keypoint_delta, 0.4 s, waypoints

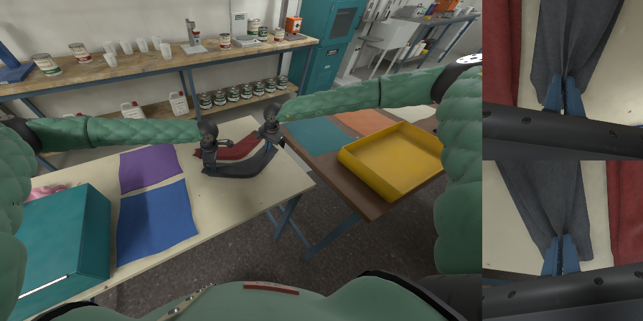R 136 601 613, 0 100 0, -77 0 64, 4. L -126 599 492, 0 100 0, -5 0 -100, 6. Base. Head -5 48. Camera 621, 0 75 67, 100 0 0

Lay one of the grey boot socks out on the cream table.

R499502501519500485482500515 L502503500495501480497500524 B500500500 E500501
